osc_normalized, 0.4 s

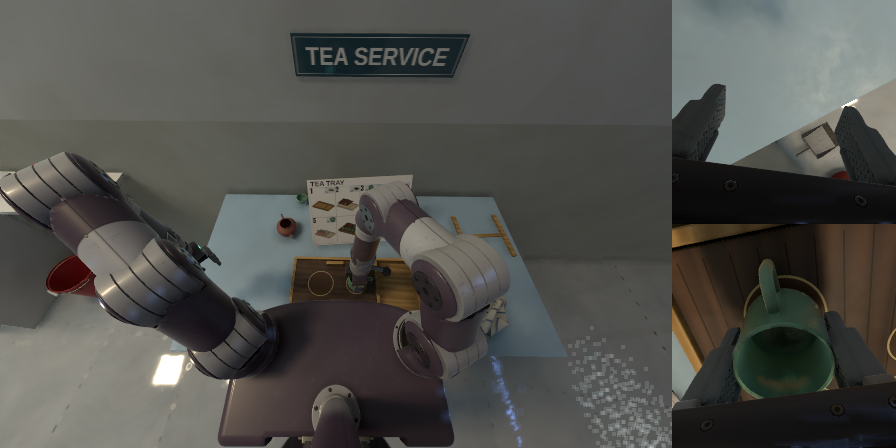R 295 -78 77, 0 0 -100, -100 1 0, 67. L 281 442 197, -1 -1 -100, -71 70 0, 94. Base. Head 0 57. Camera 12 2 905, 54 0 -84, 0 -100 0

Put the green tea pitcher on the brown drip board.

[-0.002, -0.003, -0.039, 0.000, 0.003, -0.014, -0.76, -0.003, -0.001, 0.001, 0.000, 0.000, 0.000, -1.00, 0.000, 0.000, 0.000, 0.000, 0.000]
